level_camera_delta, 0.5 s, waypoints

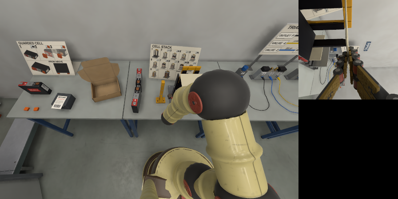R 295 611 445, 68 0 73, -1 -100 1, 2. Base. Camera 895, 0 86 50, 100 0 0

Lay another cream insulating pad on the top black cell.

R500572500500500500499 B500500500
